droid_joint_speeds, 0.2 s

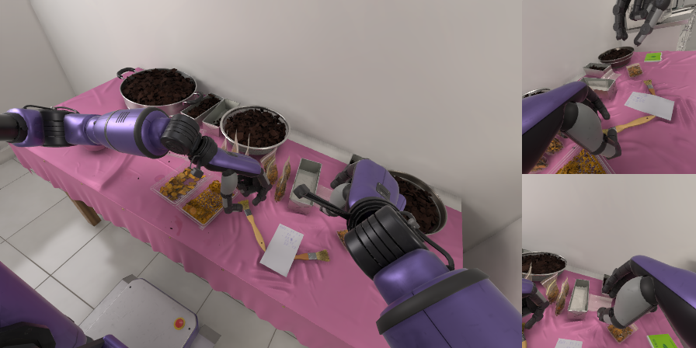R joints 120 91 -121 139 39 -49 84, 659 -454 239, 32 28 -90, 94 -20 28, 44, tips 26 47 218, 41 117 220, 10 117 219, -18 70 115, -38 69 104. L joints 57 11 -70 103 39 -67 53, 621 -214 48, -17 -30 -94, -83 56 -3, 17, tips 30 -51 195, 29 -113 198, 11 -76 130, -17 -71 115, -37 -68 104. Torso joints 411. Camera 169 -429 779, 62 25 -74, 47 -87 10

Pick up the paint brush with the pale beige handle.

[0.06, -0.01, 0.18, -0.06, 0.23, -0.46, 0.30, 0.74, 0.000, 0.000, 0.000, 0.000, 0.000, 0.000, 0.000, 0.000, 0.000, 0.000, 0.000, 0.000, 0.000, 0.000, 0.000, -0.03, -0.03, -0.02, -0.06, -0.04, 0.04, -0.01, 0.90, 0.000, 0.000, 0.000, 0.000, 0.000, 0.000, 0.000, 0.000, 0.000, 0.000, 0.000, 0.000, 0.000, 0.000, 0.000, 0.000]
